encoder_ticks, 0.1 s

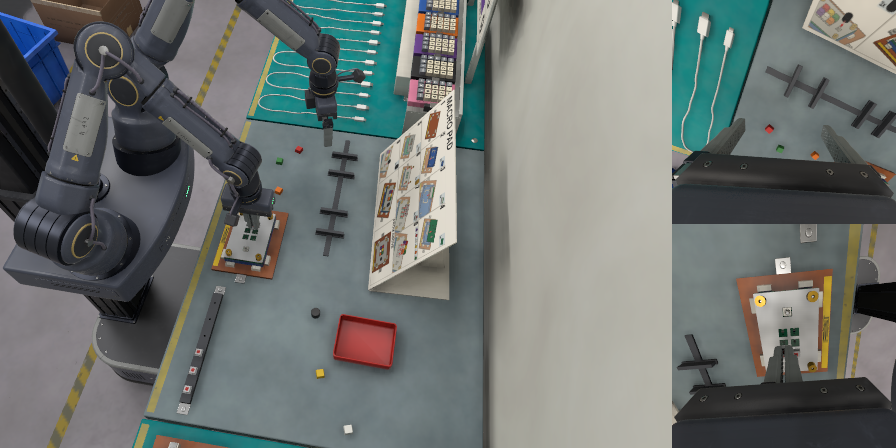R joints -78 70 -59 113 57 48 78, 357 8 871, 0 0 -100, -100 0 0, 3. L joints -4 33 -19 97 -13 48 17, 477 299 927, 1 0 -100, 34 -94 1, 110. Torso joints 538. Base. Camera 636 -608 1912, -7 53 -85, 99 16 2
1162,2849,1374,3329,2699,2599,2940,3,2001,2421,1835,3155,1902,2589,2237,110,538,0,0,2048

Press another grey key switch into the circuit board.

1162,2849,1373,3329,2699,2599,2940,0,2001,2421,1835,3155,1902,2589,2236,110,538,0,0,2048
